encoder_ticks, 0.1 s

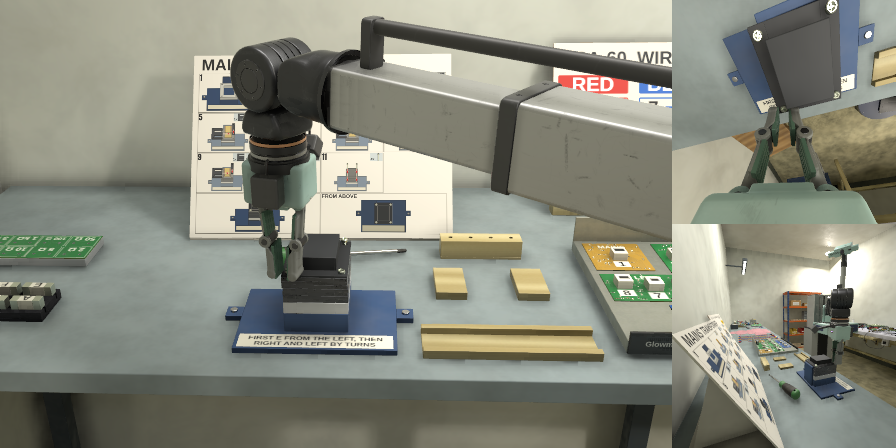R joints 38 92 167 167 0 -93 67, 678 -483 103, 0 0 -100, -97 26 0, 12. Torso joints 608. Base. Camera 566 285 505, 6 -91 -41, -100 -6 -2
2475,3099,167,167,2047,996,2813,12,608,0,0,2048

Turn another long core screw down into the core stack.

2475,3099,167,167,2046,996,2789,0,608,0,0,2048
